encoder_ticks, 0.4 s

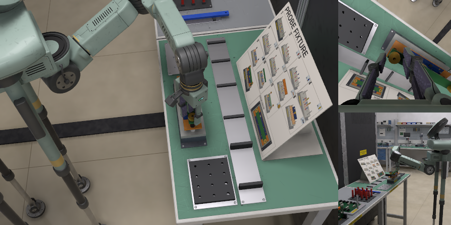R joints -12 111 77 107 66 95 72, 534 -323 929, 0 0 -100, -16 99 0, 38. Torso joints 571. Camera 201 -952 1918, 23 55 -81, 89 -45 -6
1913,3313,2924,3269,2797,3133,2864,38,571

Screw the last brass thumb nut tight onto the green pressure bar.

1910,3317,2927,3269,2794,3127,2269,38,571
